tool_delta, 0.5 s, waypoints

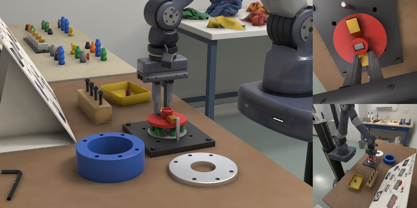R 16 402 1142, 0 100 0, -92 0 -39, 15. Base. Camera 1329, 0 33 95, 100 0 0

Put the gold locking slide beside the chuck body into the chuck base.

R500500500500500499515 B500500500
